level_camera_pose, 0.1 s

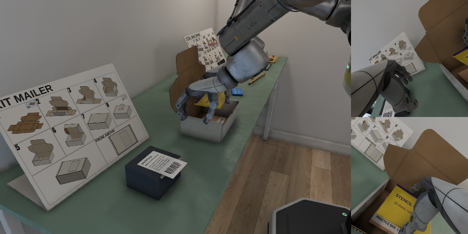R 141 377 916, -2 100 0, -90 -2 44, 96, tips 9 -6 134, 25 107 137, 6 105 135, -11 106 132. L 61 349 702, -14 99 5, 94 15 -29, 48, tips 13 -18 134, 25 -83 135, 7 -83 135, -12 -84 131. Base. Camera 1282, 0 45 89, 100 0 0
R535594479498600500410498544096t500500500i500500500m500500500r500500500 L515587425486599505594515471048t500500500i500500500m500500500r500500500 B500500500

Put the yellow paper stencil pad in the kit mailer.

R535604480499600501410498543081t498523502i500492502m501493501r500497500 Lt500499500m500499500
